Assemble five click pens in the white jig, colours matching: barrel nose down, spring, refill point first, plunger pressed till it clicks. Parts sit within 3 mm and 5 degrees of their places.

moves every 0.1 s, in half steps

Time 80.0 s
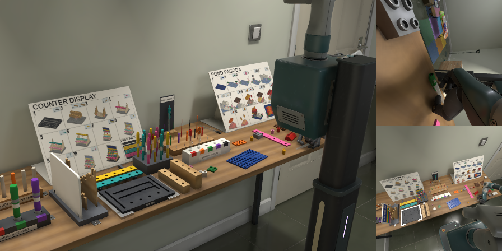C522 R638699686451577459563500423010t517529606i518566607m506543574r490540566l479539560e674602676

Ri500499501
hold
hold
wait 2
Rt500502500i500498501
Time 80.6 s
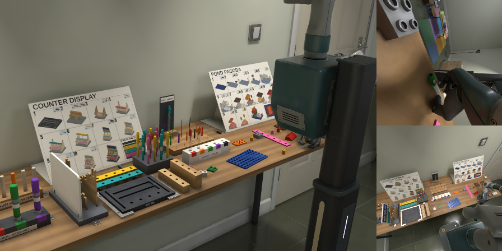C522 R639699686451577459564500423010t517529607i518565608m506543574r490540566l479539560e675602676

R498500497t500505500i500495500
hold
Ri500495500
Ri500495500
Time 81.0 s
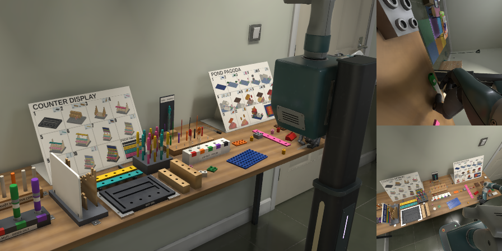C522 R638699686451577459564500423003t517534607i518560608m506543574r490540566l479539560e675602676

R498502497t500501500
Rt500502500i500495500
Rt500503500
Rt500500499i500498499r500500499l500500499
Rt501503497i501496497m500500497r500500497l500501498
Rt502507496i502493496l501500497
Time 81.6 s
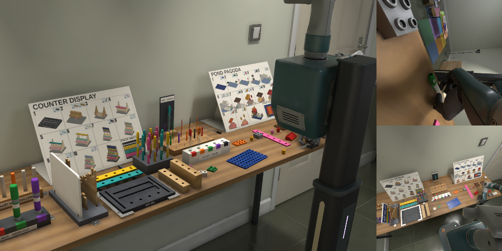C522 R638699686451577459564500423001t517535606i518558607m506543574r490540565l479539559e675602676

Rm500500497r500500497l501501497
Rt501508497i501492497m500500497r500500497
Rm500500497r500500497l501500498
Rm500500497r500500497l500500498
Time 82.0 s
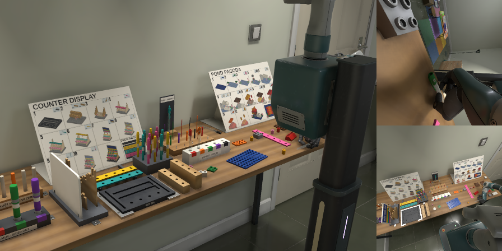C522 R638699686451577459563500423000t517535606i518557607m506543569r490540561l479540556e674602676

R499500498m500500497r500500497l500500498
R499488498
R498470497m500500497r500501497l500501498
R481460491500496500500t501505498i501494497m500500497l500501498
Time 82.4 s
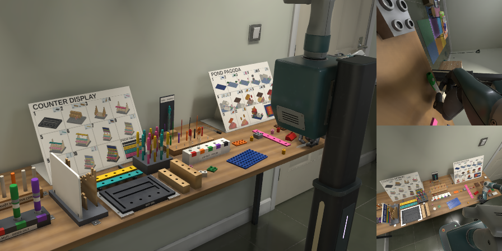C522 R638696686451577459564500423000t517536606i518557608m506543566r490540558l479540553e676601675

R462460485502490499500t501502498i501497498
R451468483505480497500m500501499r499502499l500501499
R450476484508470497500
R452482485508464497500t500504499i500496499
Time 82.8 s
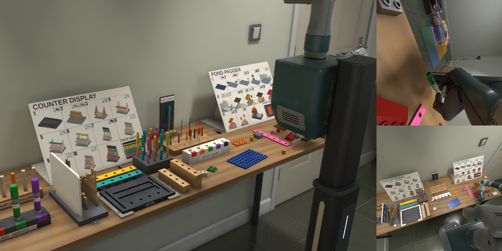C522 R629689683458579455574501433000t518535606i519556607m506544564r490542556l478541551e674599676

R457482484508464497500
R460484484510464498500
R460484484510464498500
R460484484510464500500e464488518
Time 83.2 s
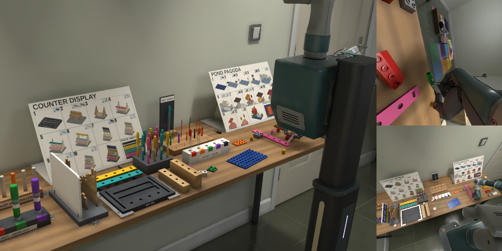C522 R621686680473583451590503456000t518535606i518556608m506544564r490542556l478542551e668598680

R461486486510466500500
R462486488511466502500
R464486487511464502500
R465488485512464504500
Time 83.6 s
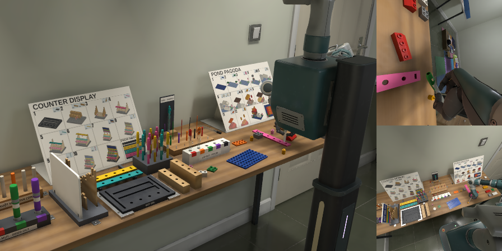C522 R613683678485587452598507482000t518535606i518556608m506544564r490542556l478542551e660596683

R464488487513466505500
R464488487513466505500
R464488487513466505500
R464488487515466507500
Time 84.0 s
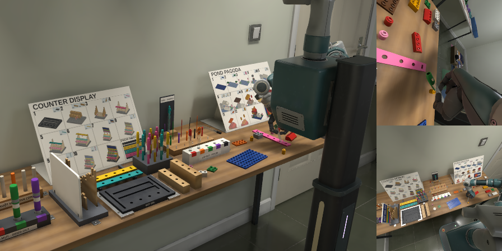C522 R606681676493591458599511509000t518535606i518556608m506544564r490542556l478542551e654594685

R466488487514468510500
R466488487515468511500
R468488486515468511500
R465488485514468512500e481488504
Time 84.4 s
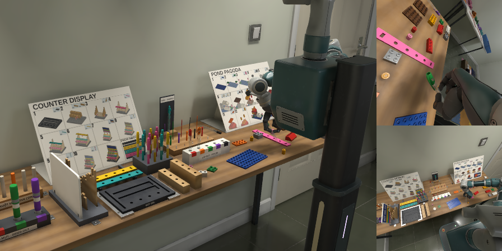C522 R599679674495594467592516534000t518535606i518556608m506544564r490542556l478542551e649592687

R466490487515468514500e485486503
R466490487516470516500
R468490486516470516500
R466488487516470516500
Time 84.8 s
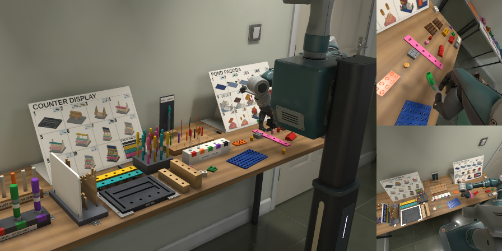C522 R591677672491597477579521557000t518535606i518556608m506544564r490542556l478542551e646590687

R466488487517472517500
R466490487515474518500
R466490487515474518500
R466490487517474520500t500503499i501496497m500500501r500500501l500500501e507518500
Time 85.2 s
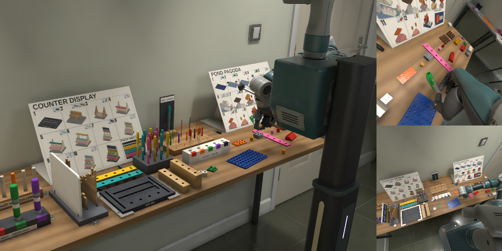C522 R583675670482597485563523575000t518535606i518556608m506544564r490542556l478542551e644590687

R468490489518474522500e514522500
R468492489516476523500
R466490487517476525500
R465490485517476525500e525542494
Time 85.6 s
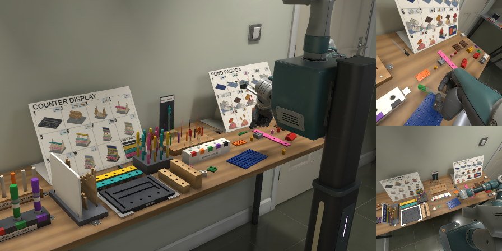C522 R575673668468594493543521588000t517534607i519555607m506544564r490542557l478542552e645593687

R465492485517478525500t500505498e527550493
R466492490517480527500t500506497e524546488
R462490488517480527500t500505497m500501499r500501499l501500499e523540491
R462492488517482527500t501505497i500497499e522544489
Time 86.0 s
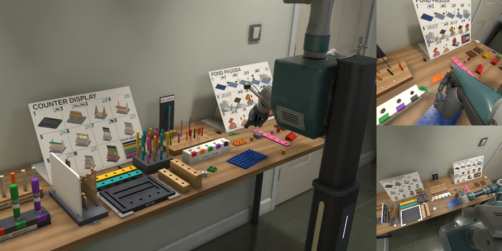C522 R567671666451587497524517596000t517539605i519553606m506544564r490543557l478542552e650604686

R461492486516482530500t501503499i500497500e522544487
R461492486516484530500t500498502i499502503m500499505r500498504l501498504e526550484
R473492490512490521500t500502502i500499502m500498511r500497509l500497508e517540486
Rt500503501i500498501m500499510l500498507e510516493
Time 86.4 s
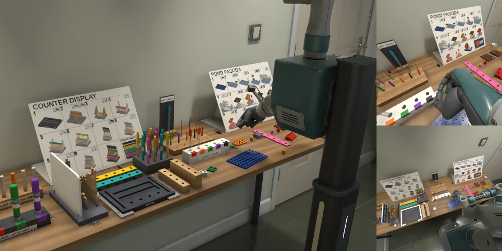C522 R558669664435576500511510599000t518539606i519553608m506543569r490541561l479539556e653614683

Rt500504501
Rt501503498i501496498m500501501
R500490497m500500497r500500498l501501498
R500472497t500502498r500500497
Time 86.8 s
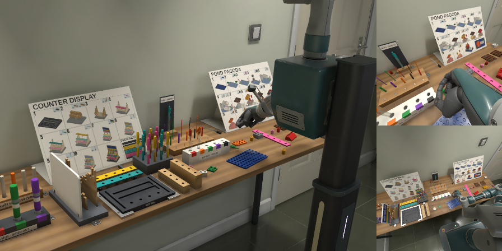C522 R558668664435576500511510599000t518541606i519552608m506544573r490540565l479539559e653614683

R502474499499502496500t500501499i500498499r500500498
R506494505496504491500t500496501i499505499m500500501r500500501l500499500
R507510507493506483500t500490501i498512500m500500502r500500502l500500502
R509520506490512475500t500489500i498513500m500500502r500500502l500500502
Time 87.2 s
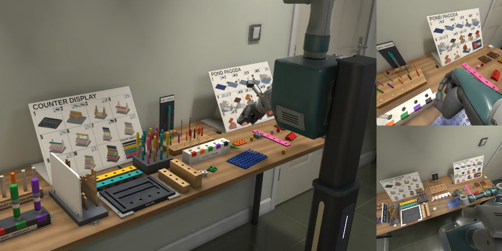C522 R560666665440580499514512598000t518536607i519557607m507543573r490540564l479539558e652611683

R506524505489514471500m500500502r500500502
R505524504488516469500e455496509
R505522504488516469500e451496507
R506522501489516466500e451500507
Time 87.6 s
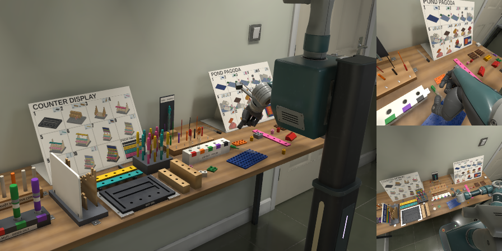C522 R562672667459591497528515595011t518529606i517566608m507543574r490540566l479539559e643611685

R506522501490518468500
R504522502490518468500
R504522502491518467500
R504522502493518469500
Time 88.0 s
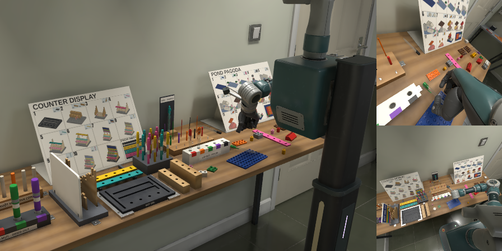C522 R564677668482598494544513589011t518529606i517566608m507543574r490540566l479539559e632613686

R506524501494520470500
R507524503492522471500e455506495
R504526502492522471500e452494497
R502526503492520471500e448490495
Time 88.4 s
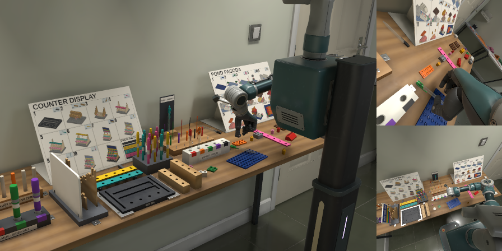C522 R566683669503599490560506580011t518529606i517566608m507543574r490540566l479539559e621614685

R504528502495518476500e455490495
R504532502497514485500e465492495
R504534499499506491500e476492497
R503530498e484492499
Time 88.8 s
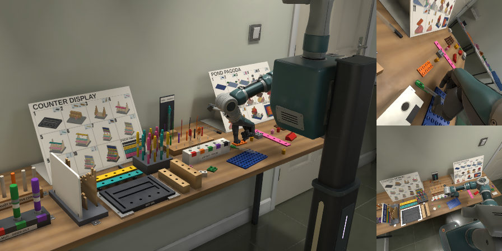C522 R567690669515598486568500573011t518529606i517566608m507543574r490540566l479539559e613613684

R500520497500500500500
R500508497
hold
hold
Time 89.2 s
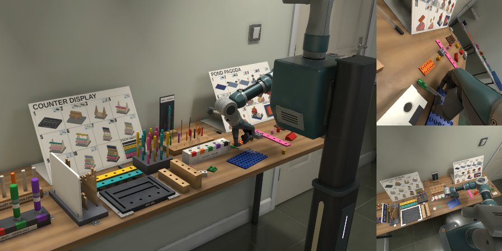C522 R568693669515598486568500573011t518529606i517566608m507543574r490540566l479539559e612612684

R500506497
R503512498
R505514497
R503514498
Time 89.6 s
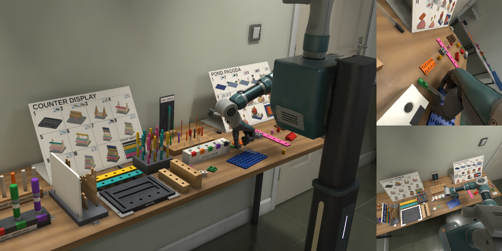C522 R568695669515598486568500573011t518529606i517566608m507543574r490540566l479539559e613614684

R503514498
R503512498
R503512498501502502500
R502512496
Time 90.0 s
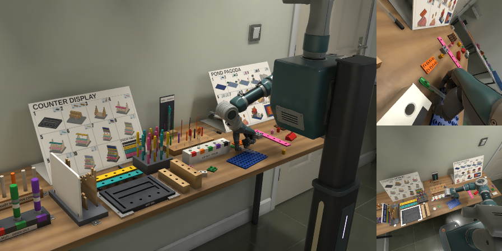C522 R569698669515598486568500573011t518529606i517566608m507543574r490540566l479539559e613615683

R500508497
hold
hold
R500498497
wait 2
Rt500505500i501495500
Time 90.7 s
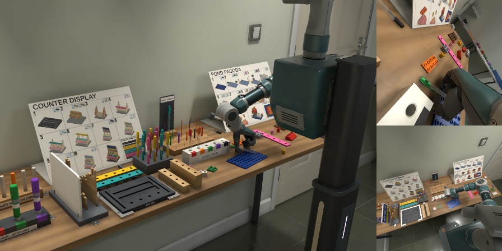C522 R569699669514598486569500573011t518529606i517566608m507543574r490540566l479539559e613616683

hold
Ri501495500
Ri500495500
Rt500501500i500495500
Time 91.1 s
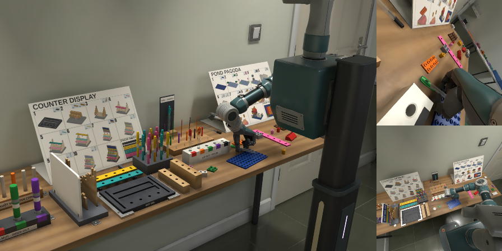C522 R569699669514598486569500573003t518534606i518560608m507543574r490540566l479539559e613616683

Rt500502500i501495500
Rt500503500
Rt500500499i500498499
Rt500504497i500495497m500500497r500500498l500500498
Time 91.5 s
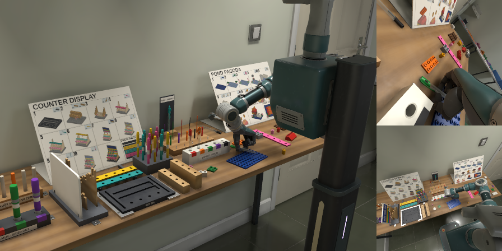C522 R569699669514598486569500573001t518534607i519556609m507543574r490540566l479539559e613616683

Rt501507496i501493495r500500497
Rt501507496m500500497r500500497l501500497
Rt501508497i502492496m500500497r500500497
Rt501508497m500500497r500500497l501501498
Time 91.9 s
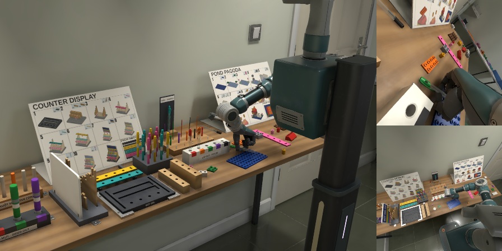C522 R569699669514598486569500573000t518535605i519555607m507543570r490540563l479539556e613616683

Rm500500497r500500497l501500498
Rm500500497r500500497l500500498
R500496497
R500488497m500500497r500501497l500500498
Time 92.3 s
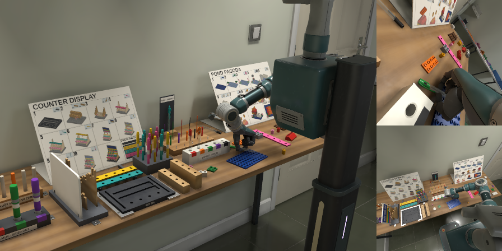C522 R569699669515598486569500573000t517535606i520555608m507543567r490540559l479540554e613616683

R499482498
R499478498
R500478497t502508496m500501498r500501499l500501499
R500478497
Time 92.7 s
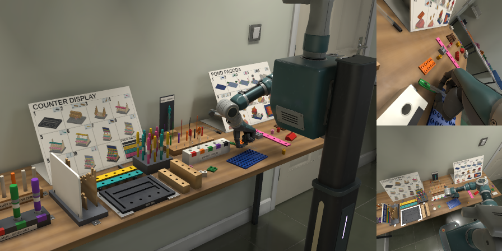C522 R569694669514598486569500573000t517535606i520555608m507544564r490541557l479540552e614614684

R500478497
R499478498m500501499r499501499l500501499
R499484498e497486502
R500492497
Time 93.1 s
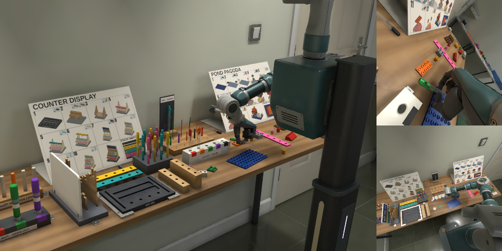C522 R569690669514598486569500573000t518536606i520555608m507545562r490542556l478542551e614611684

hold
hold
hold
R499484498e495480503
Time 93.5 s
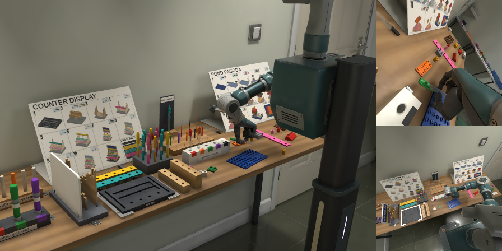C522 R569690669515598486569500573000t518536606i520555608m507545562r490542556l478542551e614611685

R498466497e489462505
R498458497e490448507
R503460498500498500500e497450507
R521468505500492500500e517464507
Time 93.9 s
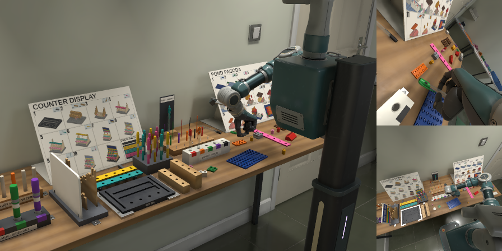C522 R570682669515598487568500574000t518536606i520555608m507545562r490542556l478542551e613601686

R539482514501486502500e541474510
R548496520502476503500
R551506520503468505500
R549512521505466504500
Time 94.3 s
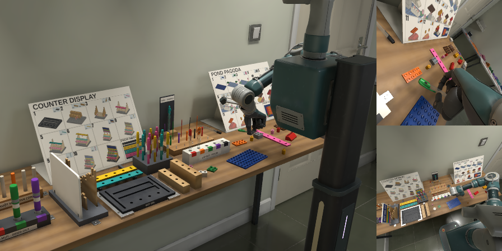C522 R580681674514599491552501585000t518536606i520555608m507545562r490542556l478542551e624597688

R548514520506466505500
R547518518505466507500t502507497i500492495r500501500e575504499
R547520518503468505500
R547524518503472505500e576512490
